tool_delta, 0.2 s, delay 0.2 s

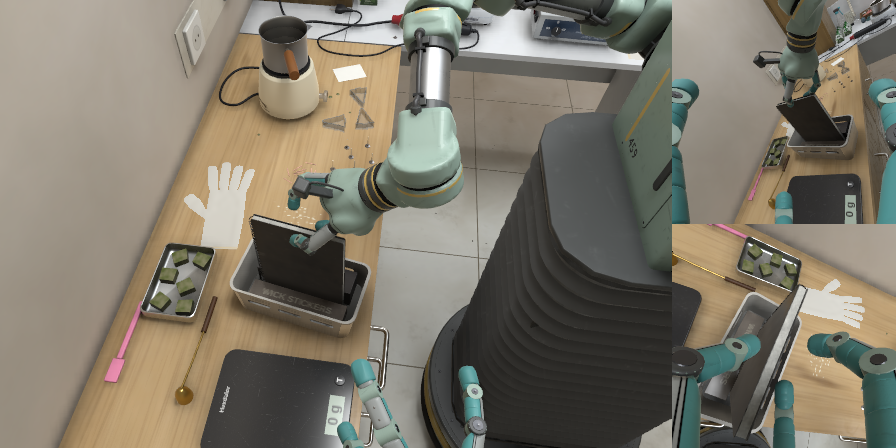R -46 612 456, -63 75 22, 32 -1 95, 46, tips 0 -31 146, 27 15 147, -27 16 147. L 56 510 164, -27 7 96, 96 10 26, 142, tips 0 82 147, 71 -41 147, -71 -41 147. Camera 836, 0 80 60, 100 0 0

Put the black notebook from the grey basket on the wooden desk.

R484499534500500500473t500514500i487493500m513492500 L500500500500500500500
